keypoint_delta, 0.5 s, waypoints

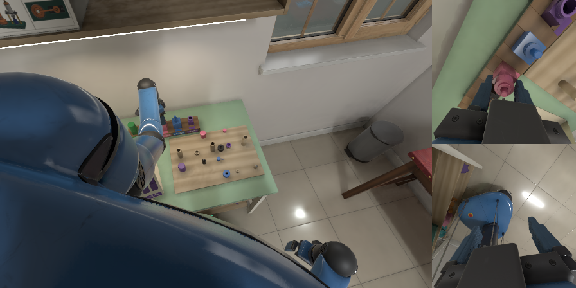R 304 760 -13, 0 100 0, 82 0 -57, 94. L -297 782 615, 1 100 -1, 63 -1 -78, 44. Base. Head 30 59. Camera 891, 0 86 51, 100 0 0

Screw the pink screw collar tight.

R500500500 L500500500523500559477499441 B500500500
